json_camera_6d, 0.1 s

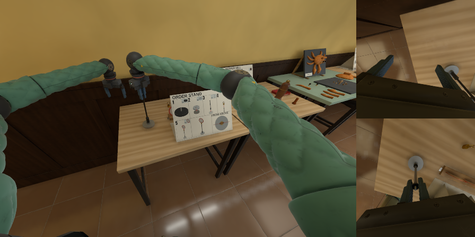R -222 -136 747, -1 77 64, 58 -52 63, 15. L -450 -168 874, -1 77 64, 99 7 -7, 110. Camera 618, 0 -77 -64
{"right": {"position": [-0.222, -0.136, 0.747], "rotation": [-0.815, -0.376, 0.440, 0.579, -0.522, 0.626], "gripper": 0.015}, "left": {"position": [-0.450, -0.168, 0.874], "rotation": [0.100, -0.638, 0.763, 0.995, 0.069, -0.073], "gripper": 0.110}}

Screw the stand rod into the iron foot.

{"right": {"position": [-0.222, -0.134, 0.748], "rotation": [-0.795, -0.393, 0.463, 0.607, -0.508, 0.611], "gripper": 0.000}, "left": {"position": [-0.450, -0.168, 0.874], "rotation": [0.100, -0.638, 0.763, 0.995, 0.069, -0.073], "gripper": 0.110}}
